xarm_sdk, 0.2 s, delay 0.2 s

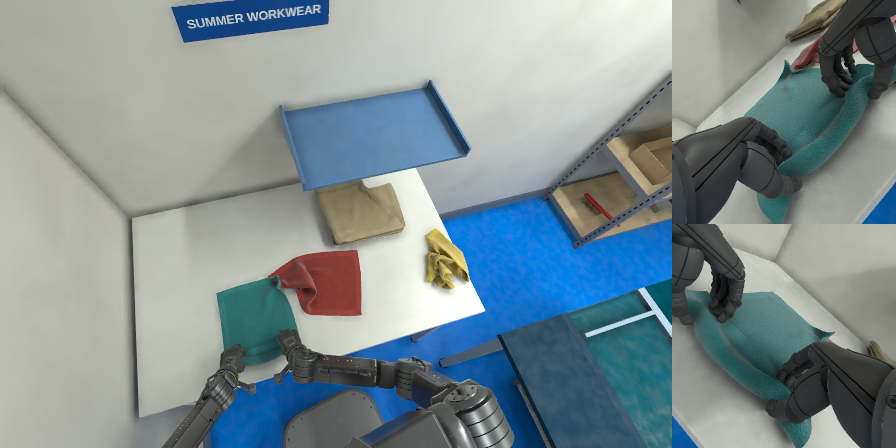R 416 52 17, 3 10 -99, 100 3 3, 27, tips 13 19 104, 18 58 105, 3 59 105, -10 58 102, -24 57 92. L 434 186 18, 0 -10 -100, -94 34 -4, 25, tips 13 -19 105, 18 -56 106, 4 -57 105, -10 -56 103, -23 -62 92. Base. Camera 213 36 1214, 40 -25 -88, -43 -90 6
right.set_servo_cartesian([416.4, 52.1, 16.9, 178.1, -5.7, 92.2])
right.set_gripper_position(284)
right.move_thumb(12.8, 18.7, 104.4)
right.move_index(17.7, 57.7, 105.5)
right.move_middle(3.3, 58.7, 104.8)
right.move_ring(-10.1, 58.1, 102.4)
right.move_little(-23.6, 57.0, 91.9)
left.set_servo_cartesian([433.7, 186.4, 17.6, -178.0, -5.2, -110.1])
left.set_gripper_position(265)
left.move_thumb(12.9, -18.7, 104.9)
left.move_index(17.8, -55.9, 105.7)
left.move_middle(3.6, -56.9, 105.4)
left.move_ring(-10.3, -56.2, 102.7)
left.move_little(-23.4, -62.4, 92.1)
base.move(0.0, 0.0, 0.0)

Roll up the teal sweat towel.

right.set_servo_cartesian([422.6, 51.6, 15.5, 178.5, -5.7, 92.1])
right.set_gripper_position(139)
right.move_thumb(12.9, 25.6, 104.5)
right.move_index(17.7, 48.7, 105.6)
right.move_middle(3.4, 52.1, 104.9)
right.move_ring(-10.1, 48.7, 102.6)
right.move_little(-22.7, 47.6, 91.9)
left.set_servo_cartesian([439.0, 184.2, 16.8, -178.3, -5.3, -110.0])
left.set_gripper_position(86)
left.move_thumb(12.9, -27.5, 104.0)
left.move_index(17.8, -45.7, 104.9)
left.move_middle(3.7, -48.6, 105.1)
left.move_ring(-10.3, -46.7, 102.5)
left.move_little(-23.5, -55.0, 92.1)
base.move(-0.1, 0.0, 0.0)
